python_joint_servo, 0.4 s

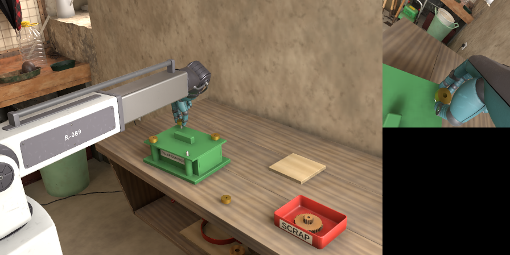R joints -1 86 261 37 -72 -72, 821 130 116, 1 3 -100, 40 92 3, 21, tips 15 29 122, 24 65 123, 6 64 123, -8 28 64, -17 31 56. Torso joints 659. Base. Camera -258 -791 743, 70 57 -42, 60 -79 -7
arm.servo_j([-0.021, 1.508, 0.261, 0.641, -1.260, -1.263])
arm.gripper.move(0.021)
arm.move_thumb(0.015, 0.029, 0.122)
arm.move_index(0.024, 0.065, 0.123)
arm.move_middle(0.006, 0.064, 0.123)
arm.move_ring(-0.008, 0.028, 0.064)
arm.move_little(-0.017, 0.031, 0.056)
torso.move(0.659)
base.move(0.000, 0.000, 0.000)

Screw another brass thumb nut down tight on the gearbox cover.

arm.servo_j([-0.022, 1.509, 0.266, 0.641, -1.279, -1.248])
arm.gripper.move(0.006)
arm.move_thumb(0.017, 0.052, 0.113)
arm.move_index(0.022, 0.053, 0.120)
arm.move_middle(0.005, 0.053, 0.118)
arm.move_ring(-0.008, 0.028, 0.063)
arm.move_little(-0.016, 0.031, 0.058)
